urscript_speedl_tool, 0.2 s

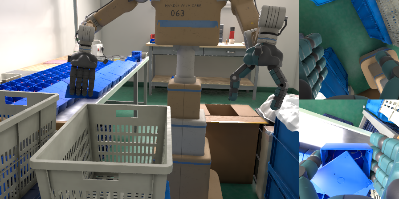R -330 328 1388, -12 99 -4, 19 -2 -98, 93, tips 0 -66 180, 43 53 183, 14 53 183, -14 53 183, -43 53 183. L 355 246 929, -14 98 -15, -85 -4 52, 114, tips 0 73 181, 43 -67 184, 14 -67 184, -14 -67 184, -43 -67 184. Camera 1204, 0 27 96, 100 -1 0

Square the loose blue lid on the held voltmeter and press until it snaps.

speedl(in_tool([-0.090, 0.254, -0.074, -0.20, -0.02, -1.12]), a=5) # right
rq_move(127) # right
set_thumb([0.000, 0.000, 0.000]) # right
set_index([0.000, 0.000, 0.000]) # right
set_middle([0.000, 0.000, 0.000]) # right
set_ring([0.000, 0.000, 0.000]) # right
set_little([0.000, 0.000, 0.000]) # right
speedl(in_tool([0.009, 0.008, 0.015, -0.10, 0.38, 0.70]), a=5) # left
rq_move(80) # left
set_thumb([0.000, 0.011, 0.000]) # left
set_index([0.000, 0.021, 0.000]) # left
set_middle([0.000, 0.021, 0.000]) # left
set_ring([0.000, 0.021, 0.000]) # left
set_little([0.000, 0.021, 0.000]) # left
